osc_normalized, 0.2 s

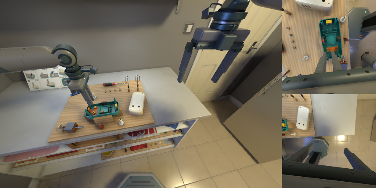R 452 -224 1193, 0 0 -100, 0 -100 0, 128. L 499 286 1007, 0 0 -100, -98 -20 0, 19. Base. Camera 138 0 1407, 73 0 -69, 0 -100 0

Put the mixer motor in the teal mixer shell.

[0.000, -0.002, 0.000, 0.000, 0.000, 0.000, -1.00, -0.084, 0.102, 0.055, 0.000, -0.001, 0.310, 0.70, 0.000, 0.000, 0.000]
